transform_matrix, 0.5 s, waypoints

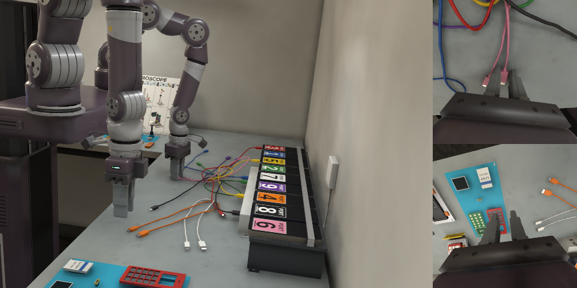R 274 -312 138, 0 0 -100, 1 100 0, 25. L 262 263 13, 0 1 -100, -29 -96 -1, 21. Base. Camera 558 -1113 523, -12 96 -26, 99 14 8
right matrix: -1.000 0.011 -0.003 0.274 0.011 1.000 0.002 -0.312 0.003 0.002 -1.000 0.138; gripper: 0.025
left matrix: 0.956 -0.294 0.002 0.262 -0.294 -0.956 0.007 0.263 0.000 -0.007 -1.000 0.013; gripper: 0.021
base: 0.000 0.000 0.000

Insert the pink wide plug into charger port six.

right matrix: -1.000 0.010 -0.004 0.275 0.010 1.000 0.005 -0.313 0.004 0.005 -1.000 0.138
left matrix: 0.956 -0.294 0.006 0.266 -0.294 -0.956 0.007 0.261 0.004 -0.008 -1.000 0.011; gripper: 0.022
